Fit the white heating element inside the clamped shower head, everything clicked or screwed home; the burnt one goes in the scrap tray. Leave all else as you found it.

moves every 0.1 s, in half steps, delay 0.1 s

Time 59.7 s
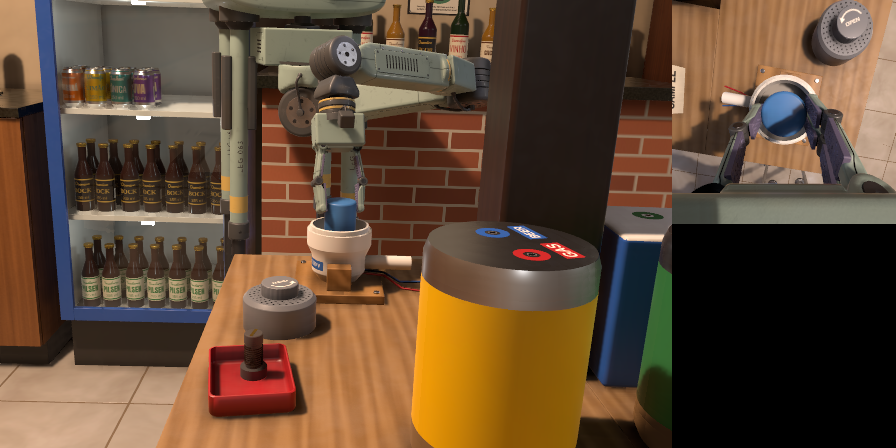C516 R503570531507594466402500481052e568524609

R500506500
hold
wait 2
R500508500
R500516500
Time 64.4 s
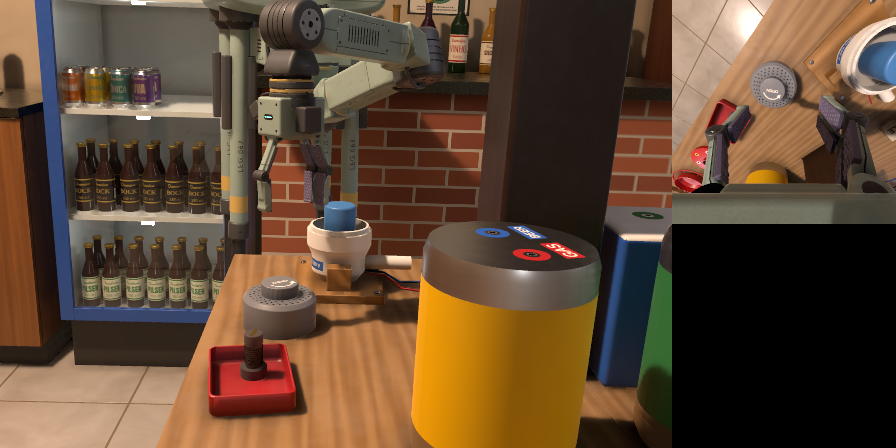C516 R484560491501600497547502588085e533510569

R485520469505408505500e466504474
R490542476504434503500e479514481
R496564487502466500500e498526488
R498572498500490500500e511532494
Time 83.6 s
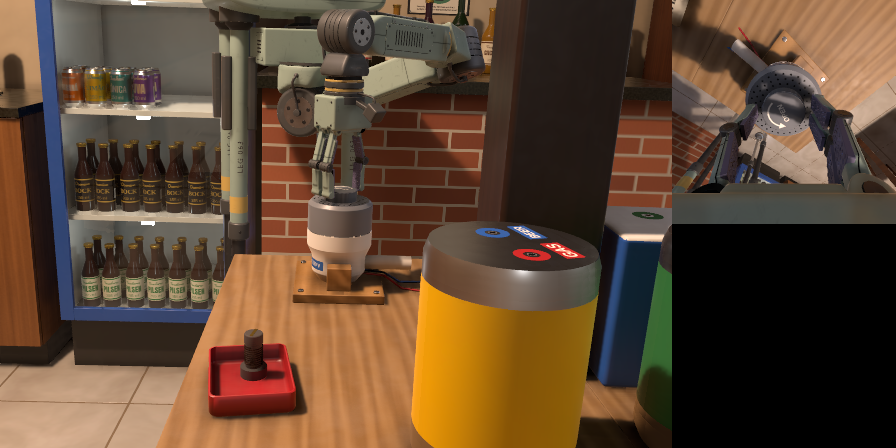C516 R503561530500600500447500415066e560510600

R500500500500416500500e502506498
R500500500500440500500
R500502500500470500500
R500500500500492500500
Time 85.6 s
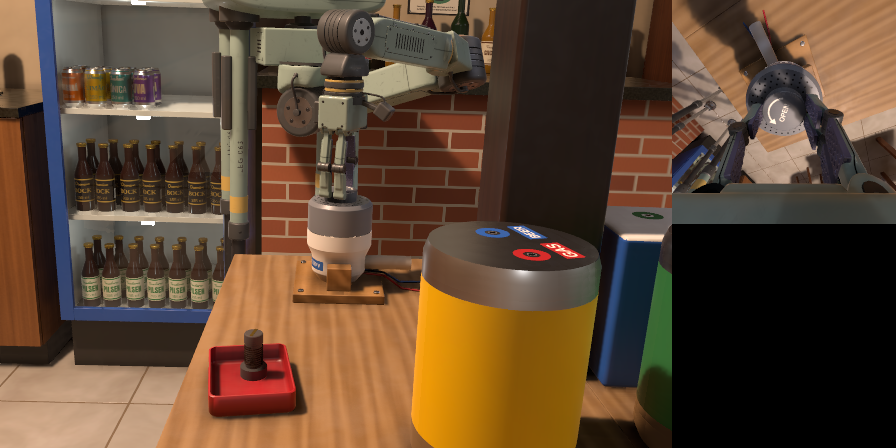C516 R503561530500600500435500424053e561517598

R500500498500606500500e503512496
R500500498500590500500e498490502
R500500498500572500500
R500500498500558500500e501510496
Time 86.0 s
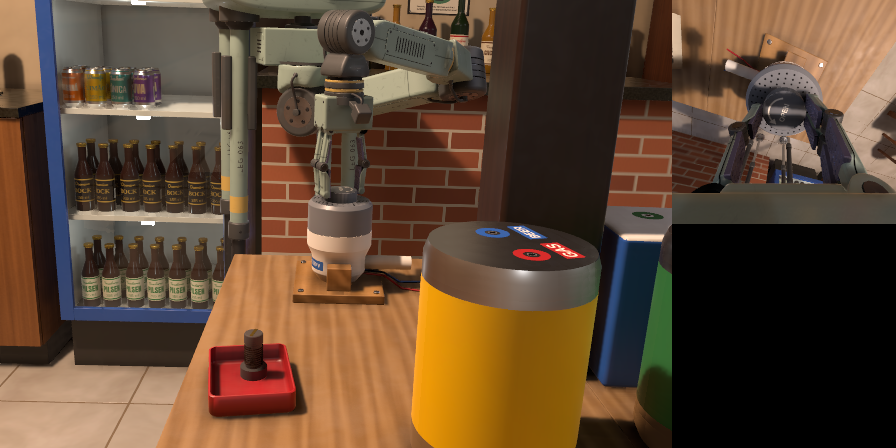C516 R503562530500600500402500479053e562519597

R500500498500552500500
R500500498500550500500
R500500498500548500500
R500500500500532500500e501508496
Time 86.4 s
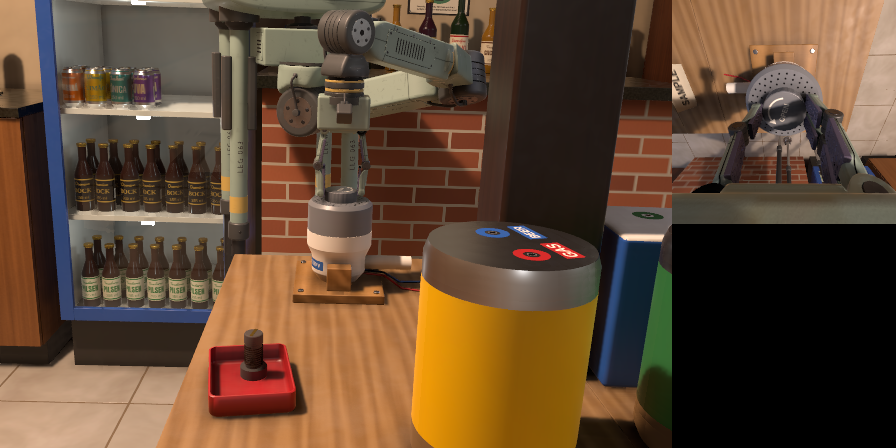C516 R503562530500600500400500509054e562522596

R500500502500520500500
hold
hold
R500500502500510500519
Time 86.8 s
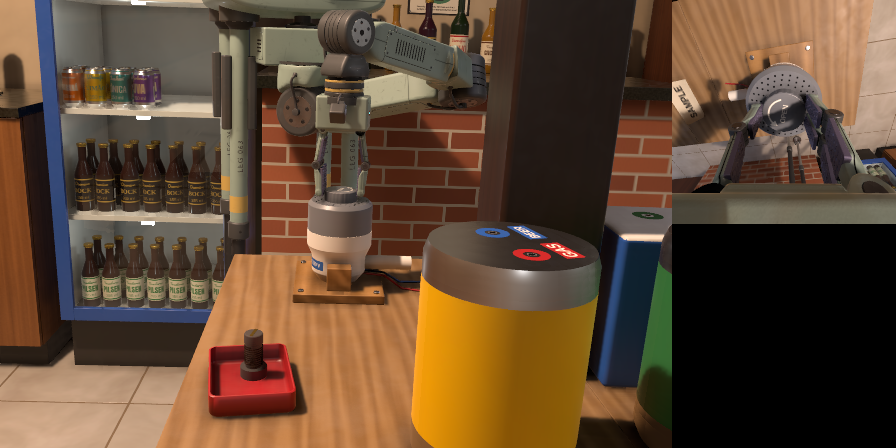C516 R503562530500600500401500513053e562522596

hold
hold
hold
hold
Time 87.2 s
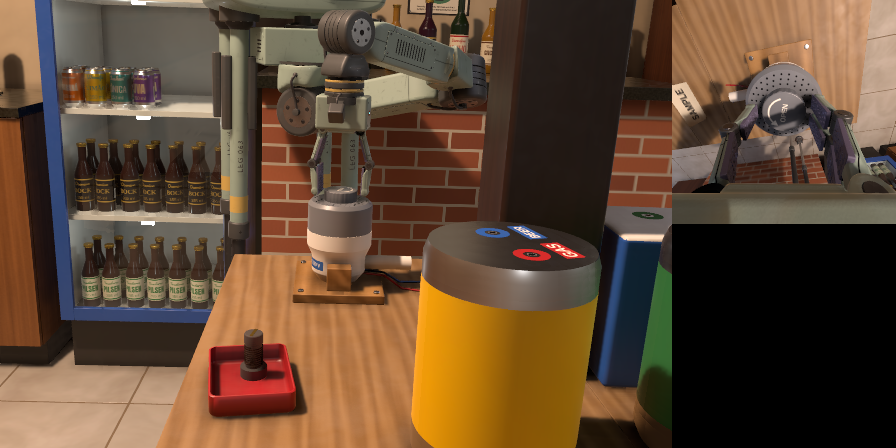C516 R503562530500600500401500517073e562522596

hold
R500494500500502500527
R500468502
R499440508498500500500e493466507
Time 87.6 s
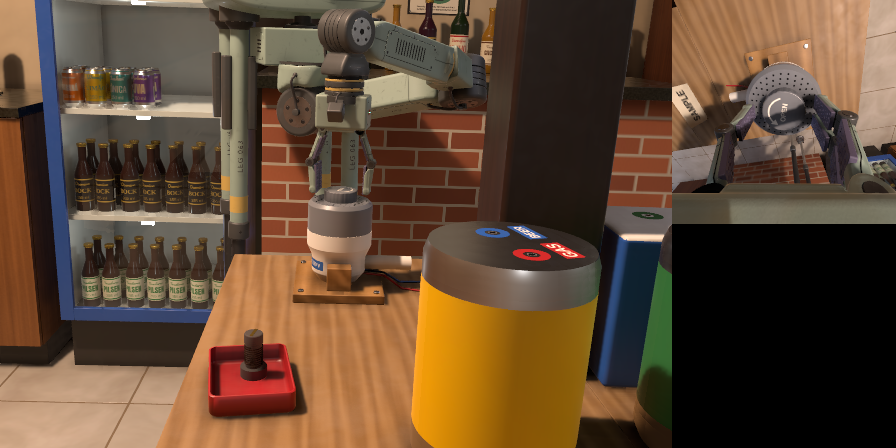C516 R503559530500600500402500518079e562521596

R495428534490500498500e502460529
R489430561482500497500e514466553
R485442585476500496500e522474570
R483456595473500494500e524484579
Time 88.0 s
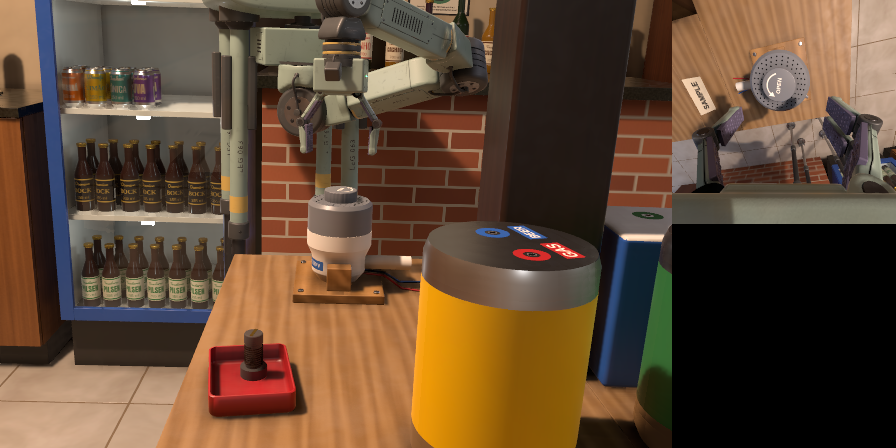C516 R501544544503599485402505518099e564514606

R483464597473500494500e522490578
R484468593474500496500e517492575
R486474575480500497500
R491482555486500498500
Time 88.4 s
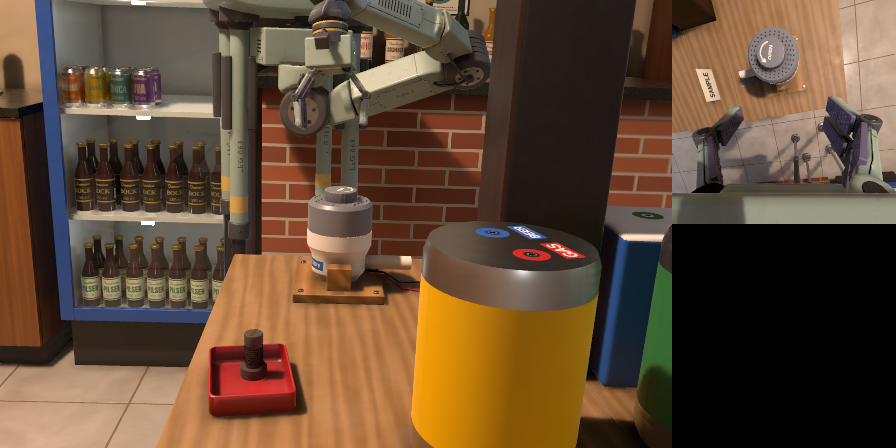C516 R498537562506594467402512516099e568512621

R496492528
R499498508
hold
hold
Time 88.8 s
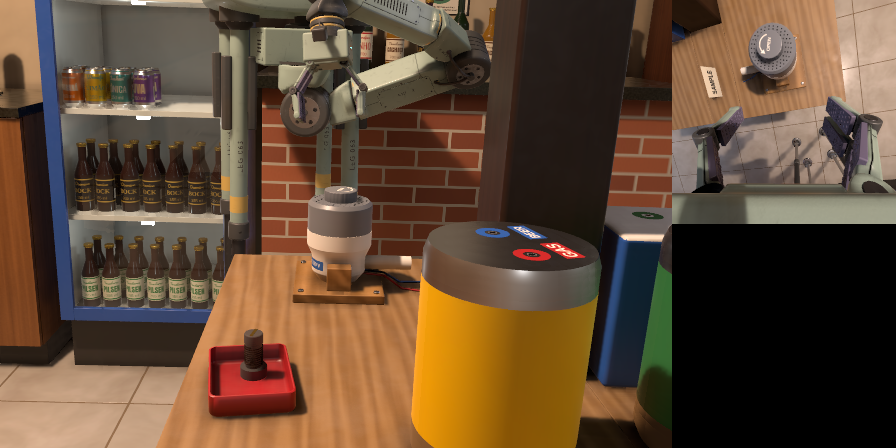C516 R497536564506594466402512516099e568512623

hold
hold
hold
hold
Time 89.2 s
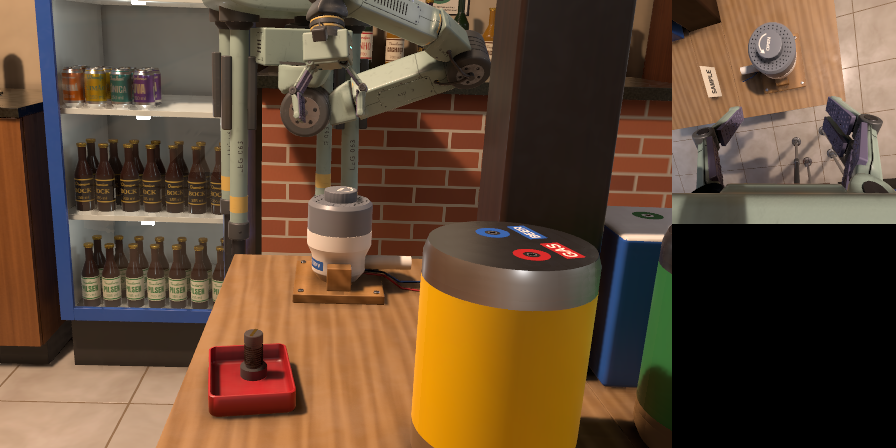C516 R497536564506594467402512516099e568512623

hold
hold
hold
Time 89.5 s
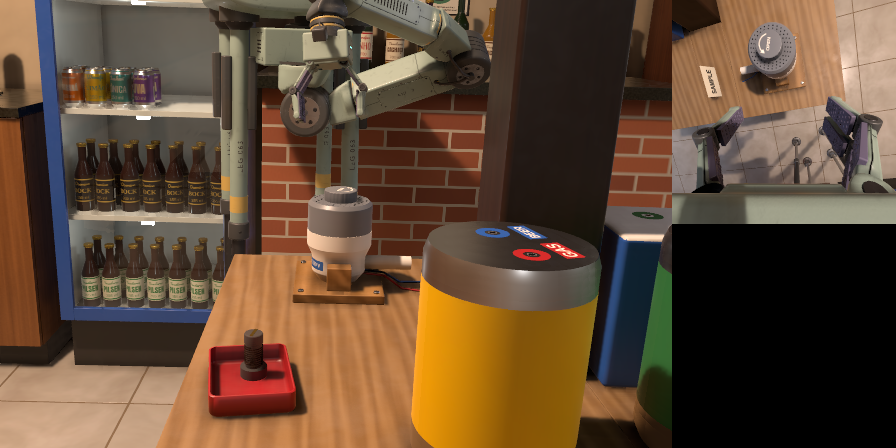C516 R497536564506594467402512516099e568512623

hold
hold
hold
hold
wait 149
done
